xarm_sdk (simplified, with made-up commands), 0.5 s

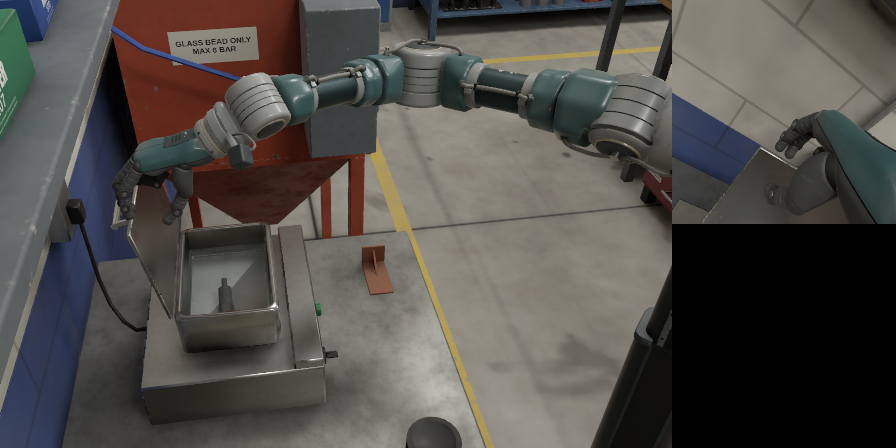R 497 -687 387, 29 -23 -93, 64 -67 36, 38, tips 15 20 125, 24 73 125, 7 73 125, -10 40 66, -22 39 60. Camera 935 -21 959, -62 -47 -62, -60 80 -1
arm.set_servo_cartesian([497.2, -687.0, 387.4, 158.6, -2.8, 44.7])
arm.set_gripper_position(336)
arm.move_thumb(15.3, 20.3, 124.7)
arm.move_index(23.9, 73.5, 125.3)
arm.move_middle(6.6, 72.9, 125.4)
arm.move_ring(-9.8, 40.2, 66.3)
arm.move_little(-21.7, 38.8, 59.9)

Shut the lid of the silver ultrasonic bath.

arm.set_servo_cartesian([515.2, -704.8, 350.5, 156.8, 0.7, 43.2])
arm.set_gripper_position(330)
arm.move_thumb(15.4, 19.6, 124.3)
arm.move_index(23.9, 72.5, 125.3)
arm.move_middle(6.7, 72.8, 125.5)
arm.move_ring(-9.9, 40.2, 65.7)
arm.move_little(-21.5, 38.7, 59.9)
